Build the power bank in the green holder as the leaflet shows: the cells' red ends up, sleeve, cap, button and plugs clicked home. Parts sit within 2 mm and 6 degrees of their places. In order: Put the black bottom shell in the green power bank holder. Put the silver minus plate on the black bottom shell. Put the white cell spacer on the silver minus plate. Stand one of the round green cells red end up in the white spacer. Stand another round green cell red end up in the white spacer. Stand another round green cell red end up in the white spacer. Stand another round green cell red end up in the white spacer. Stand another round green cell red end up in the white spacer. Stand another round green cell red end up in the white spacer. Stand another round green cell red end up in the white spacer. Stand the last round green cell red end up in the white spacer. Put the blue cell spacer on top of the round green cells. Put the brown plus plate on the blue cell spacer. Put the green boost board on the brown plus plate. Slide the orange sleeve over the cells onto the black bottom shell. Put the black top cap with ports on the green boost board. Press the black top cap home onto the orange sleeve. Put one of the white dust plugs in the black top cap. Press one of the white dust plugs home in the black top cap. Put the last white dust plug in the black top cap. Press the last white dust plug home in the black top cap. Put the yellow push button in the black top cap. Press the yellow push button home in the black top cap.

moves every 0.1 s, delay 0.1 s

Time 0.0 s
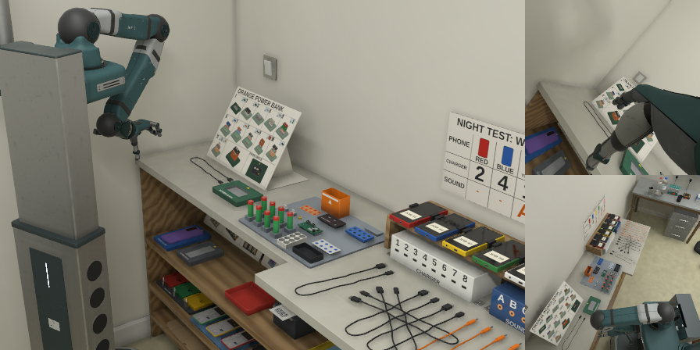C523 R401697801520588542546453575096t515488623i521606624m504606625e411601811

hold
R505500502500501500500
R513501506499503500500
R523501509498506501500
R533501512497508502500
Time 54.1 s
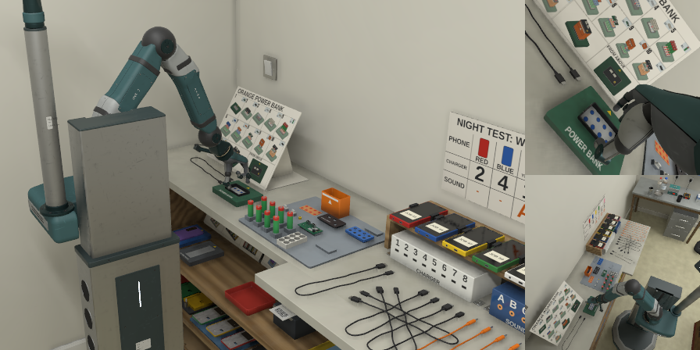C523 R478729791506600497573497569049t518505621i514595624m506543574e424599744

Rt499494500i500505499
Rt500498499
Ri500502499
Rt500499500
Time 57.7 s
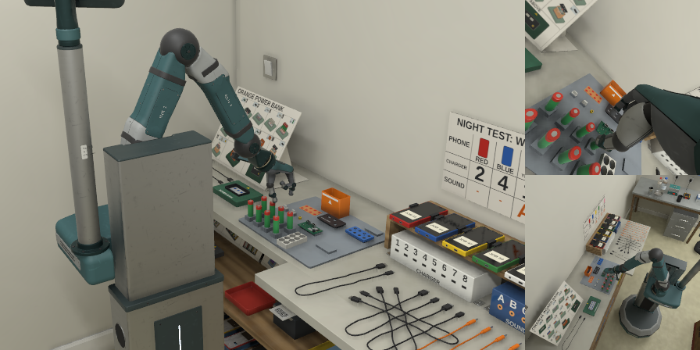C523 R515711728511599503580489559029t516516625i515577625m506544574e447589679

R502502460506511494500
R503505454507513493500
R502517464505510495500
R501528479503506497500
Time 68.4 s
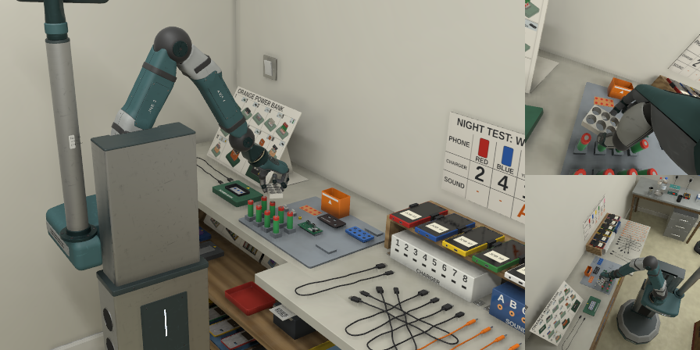C523 R507713747494596526598500521023t515521624i515573625m506545563e440591697

R472501544500488500500
R469501547500488500500
R468502549500488501500
R468504549500488501500
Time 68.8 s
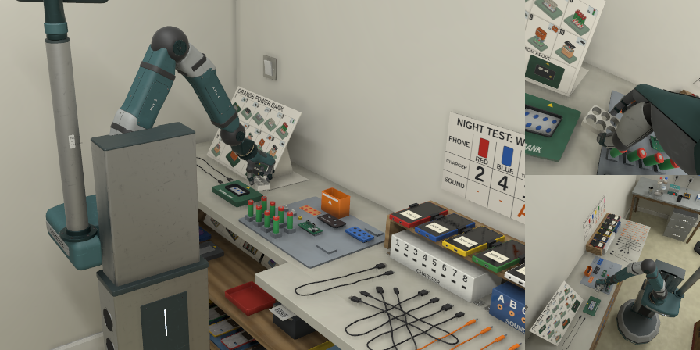C523 R496714765489596525593501538023t515521624i515573625m506545563e438592703

R468508548501488500500
R469516545501489500500
R472524541501490500500
R479527531501493500500
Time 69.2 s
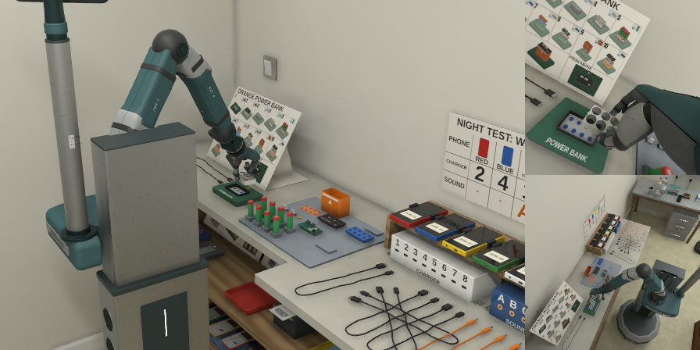C523 R483719784485596522585501553023t515521624i515573625m506545563e437596713

R487525519500496501500
R493515509
hold
R498500500501500500500
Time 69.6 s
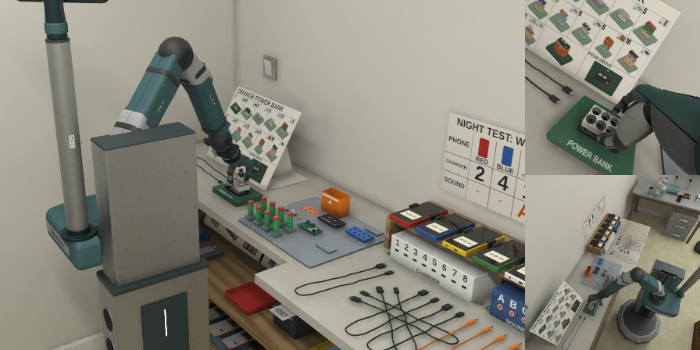C523 R479727791483596521582502557023t515521624i515573625m506545563e439602722

hold
R500500500
R500501500
R500503500
R500505500
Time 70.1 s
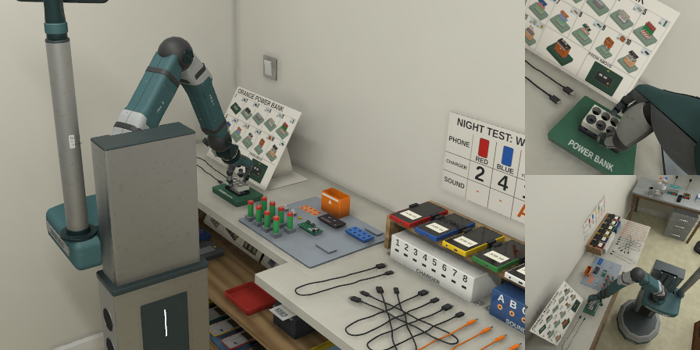C523 R478727791484596522582501557023t515521624i515573625m506545563e439603722

R500506500
R500505500
hold
hold
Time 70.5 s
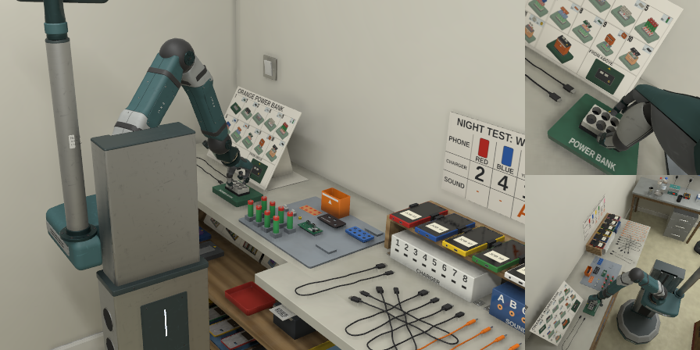C523 R478729791484596522582501557023t515521624i515573625m506545563e440604724

hold
R500501499
R500503500
R500502500
hold
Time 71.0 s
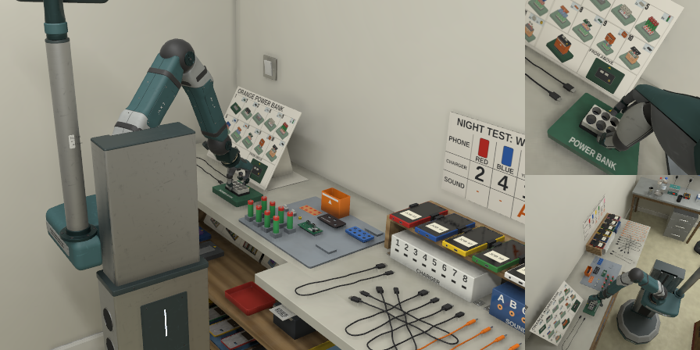C523 R478730791484596522582501557023t515521624i515573625m506545563e440604724

hold
Rt500507499i501493499
Rt500501500i500499500
Rt500498500i500502500
Rt500496500i500504500
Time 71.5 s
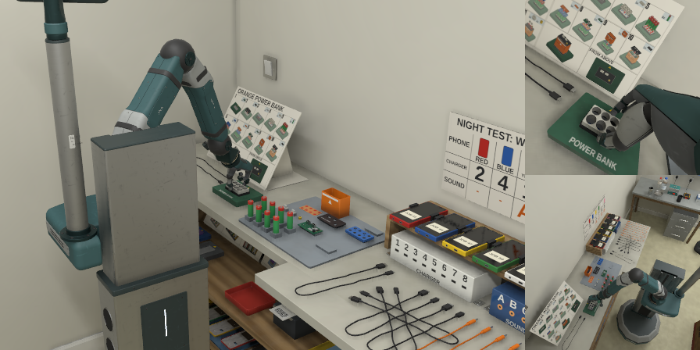C523 R478730791484596522582501557024t515520624i515573625m506545563e440604724

Rt500497500
hold
Rm500499505
Rt500499500m500498507
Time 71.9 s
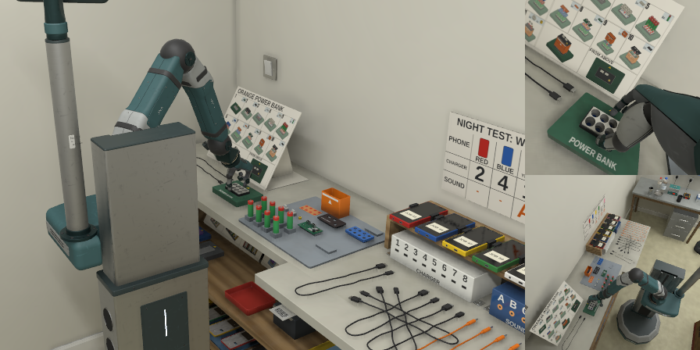C523 R478730791484596522582501557030t515517624i515577625m506545563e440604724

Rm500498507
Rm500500506
Rm500501504
Rm500501503
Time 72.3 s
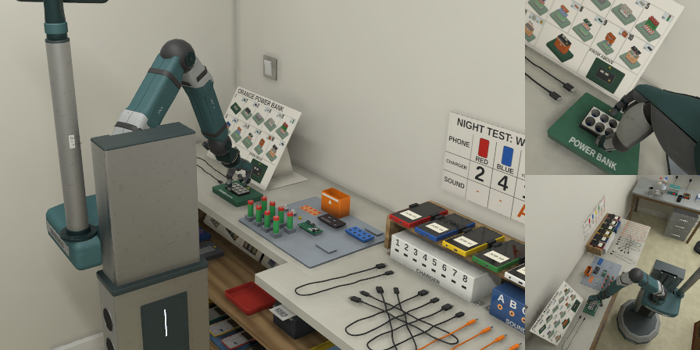C523 R478730791484596522582501557029t515516624i515578625m506542571e440604724

hold
R501495498500499499500t500511500i500489500m500500501
R502486495499499499500t500504500i500497500
R508482485498500498500t500504500i500497500
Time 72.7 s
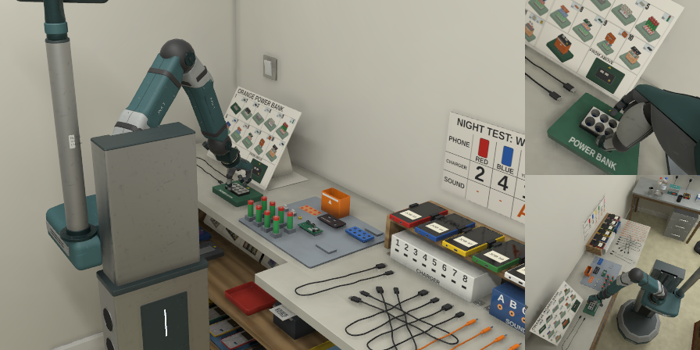C523 R478730791484596522582501557027t515518625i515576625m506543574e440604724

R516483471496500496500t500504500i500495500
R522486460495500495500i500495500
R525487456494500495500t500505500i500495500
R525487456493500495500t501505499i501495499
